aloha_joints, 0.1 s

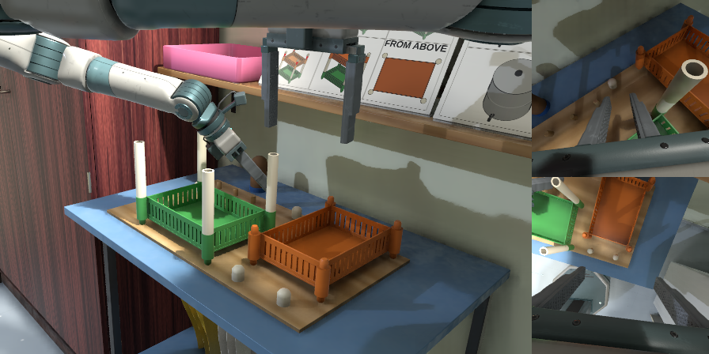R joints 92 66 -82 126 -86 96 -117, 483 -343 1094, 5 0 -100, -5 -100 0, 128. L joints 69 13 -93 83 41 -47 45, 729 -112 877, 50 -43 -75, -65 -76 0, 35. Torso joints 782. Base. Camera -187 -693 1275, 80 50 -34, 55 -84 4
[1.197, 0.228, -1.616, 1.450, 0.723, -0.825, 0.791, 0.28, 1.598, 1.145, -1.424, 2.203, -1.506, 1.681, -2.035, 1.00, 0.782, 0.000, 0.000, 0.000]

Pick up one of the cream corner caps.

[1.182, 0.127, -1.637, 1.184, 0.831, -0.704, 0.640, 0.27, 1.597, 1.146, -1.424, 2.204, -1.506, 1.680, -2.036, 1.00, 0.782, 0.000, 0.000, 0.000]
